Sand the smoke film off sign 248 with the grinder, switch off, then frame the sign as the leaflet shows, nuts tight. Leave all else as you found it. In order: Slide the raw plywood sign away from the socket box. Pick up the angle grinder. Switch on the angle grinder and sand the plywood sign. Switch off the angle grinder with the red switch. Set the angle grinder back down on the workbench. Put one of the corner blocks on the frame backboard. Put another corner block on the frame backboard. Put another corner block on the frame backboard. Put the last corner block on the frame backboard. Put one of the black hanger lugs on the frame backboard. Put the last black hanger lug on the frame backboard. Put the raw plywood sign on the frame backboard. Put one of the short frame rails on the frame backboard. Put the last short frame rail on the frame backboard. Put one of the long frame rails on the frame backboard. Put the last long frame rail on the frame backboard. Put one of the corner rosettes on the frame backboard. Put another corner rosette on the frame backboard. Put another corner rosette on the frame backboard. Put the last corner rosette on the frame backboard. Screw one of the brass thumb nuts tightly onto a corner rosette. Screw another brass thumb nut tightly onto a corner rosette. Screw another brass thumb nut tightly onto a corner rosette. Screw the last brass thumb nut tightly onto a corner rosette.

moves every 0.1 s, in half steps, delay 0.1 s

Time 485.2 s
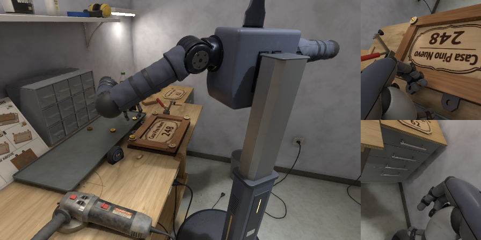C526 R618607586500600500440500580017t515524625i515569626m506544574r491540566l479539560e686527516 L440620494501600500417500444037t515479624i524427625m507427625r490460566l478461560e442567409

L495500539499464502500
L495500539499464502500
L493502538502464501500
L493502538502462501500
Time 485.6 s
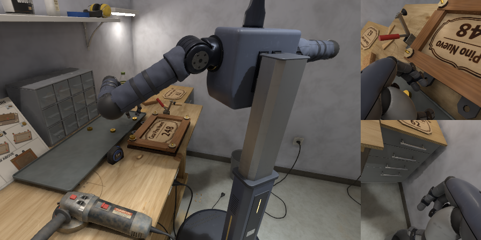C526 R618607586500600500440500580017t515524625i515569626m506544574r491540566l479539560e686527516 L439620503500600500436500423037t515479624i524427625m507427625r490460566l478461560e443570411

L496502537500462500500
L496502537500464500500
L493502538502464501500
L492502540502464501500
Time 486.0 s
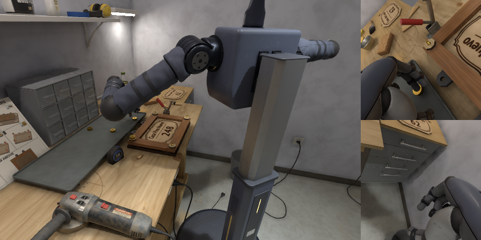C526 R618607586500600500440500580017t515524625i515569626m506544574r491540566l479539560e686527516 L438621511500600500461500408037t515479624i524427625m507427625r490460566l478461560e444572413

L493502538499462502500
L495502539499462502500
L495502539500464500500
L495502539500464500500
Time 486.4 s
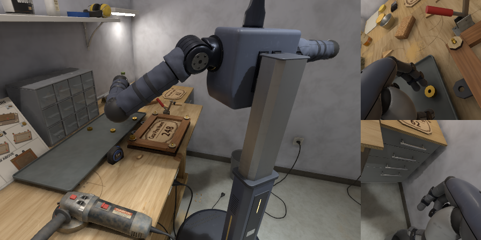C526 R618607586500600500440500580017t515524625i515569626m506544574r491540566l479539560e686527516 L436621520500600500489500401037t515479624i524427625m507427625r490460566l478461560e446576418

L493502538502462501500
L495508532502468501500
L496516522499478502500
L499520510499488502500
